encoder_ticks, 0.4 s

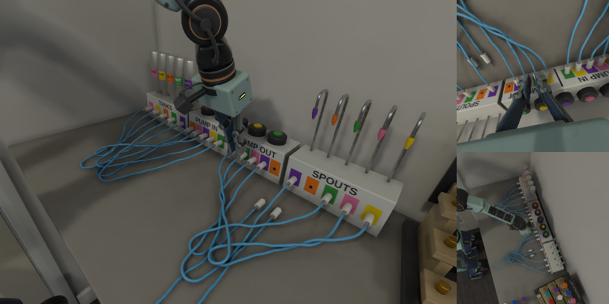R joints -3 27 -23 105 31 32 -41, 591 -124 959, 37 0 -93, -1 100 0, 13. Torso joints 336. Base. Camera 220 -419 1227, 65 56 -52, 68 -74 6
2016,2357,1789,3242,2405,2414,1584,13,336,0,0,2048

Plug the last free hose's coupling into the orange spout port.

2177,2358,1828,3248,2447,2435,1418,9,336,0,0,2048
